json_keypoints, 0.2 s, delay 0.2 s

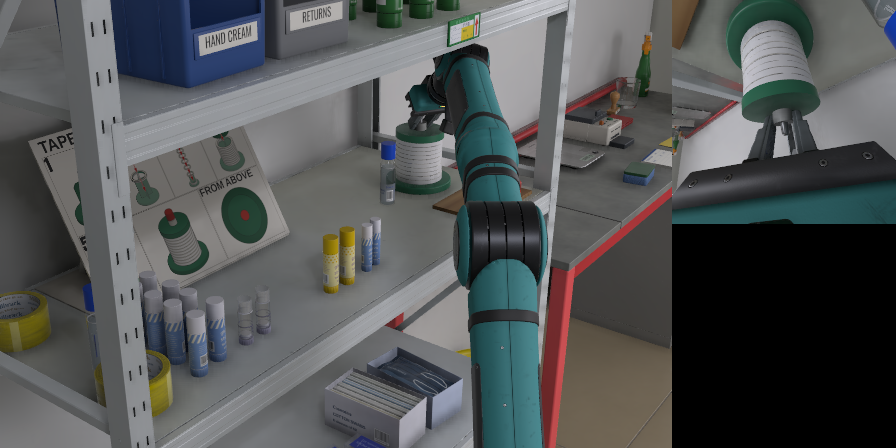R 540 -950 137, 52 -49 -70, 69 72 0, 25. Base. Camera -65 787 715, 38 -83 -40, -91 -41 0
{"arm": {"points": [478.2, -891.2, 220.7, 524.6, -966.5, 136.6, 555.4, -934.1, 136.5]}, "base": [0.0, 0.0, 0.000]}

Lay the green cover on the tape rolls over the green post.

{"arm": {"points": [479.0, -891.6, 219.7, 516.7, -976.0, 135.5, 564.8, -925.4, 135.4]}, "base": [0.1, 0.1, 0.000]}
